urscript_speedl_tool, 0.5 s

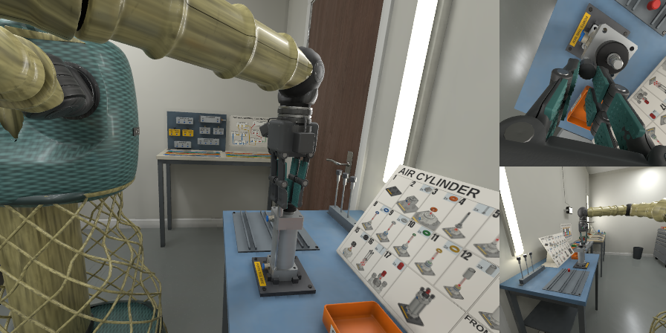R 83 155 435, 0 100 0, 93 0 36, 20. Base. Camera 376, 1 22 97, 100 -6 0

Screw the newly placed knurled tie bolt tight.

speedl(in_tool([0.013, -0.029, 0.000, 0.00, 0.00, 1.88]), a=5)
rq_move(228)
set_base([0.000, 0.000, 0.000])
